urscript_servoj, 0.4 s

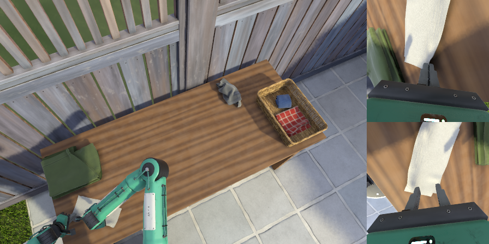R joints 102 27 -120 127 71 -68 26, 444 -88 896, 21 -2 -98, 96 -20 21, 38. L joints 63 43 -93 119 40 -53 -44, 522 74 824, 40 -40 -82, -63 53 -57, 2. Torso joints 639. Base. Camera 131 -392 2326, 38 -20 -90, -44 -90 1
servoj([1.7775, 0.4702, -2.0919, 2.2221, 1.2316, -1.1844, 0.4508]) # right
rq_move(167) # right
servoj([1.1035, 0.7592, -1.6150, 2.0745, 0.6943, -0.9311, -0.7718]) # left
rq_move(250) # left
set_torso([0.639])
set_base([0.000, 0.000, 0.0000])

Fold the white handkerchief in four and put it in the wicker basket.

servoj([1.7946, 0.5220, -2.0821, 2.0955, 1.3857, -1.0705, -0.0322]) # right
rq_move(168) # right
